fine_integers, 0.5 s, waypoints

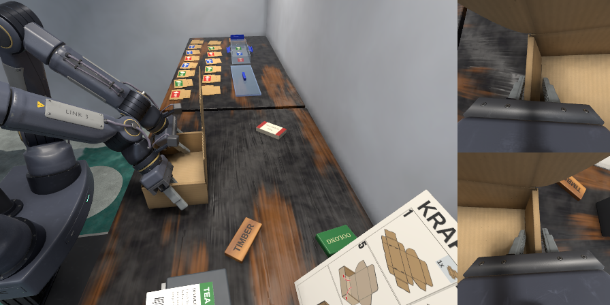R 518 -114 808, 51 -26 -82, 0 -95 30, 35. L 523 134 807, 52 23 -82, -4 -96 -29, 37. Base. Camera 598 -567 1307, 8 78 -61, 99 -12 -2
51835,-11398,80832,27454,1166,7573,3476,52346,13398,80727,-27570,1752,-7705,3672,0,0,0

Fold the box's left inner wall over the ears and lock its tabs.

52186,-11112,81185,27955,720,8228,4980,52613,13240,81120,-28007,1335,-8342,4970,-10,4,3
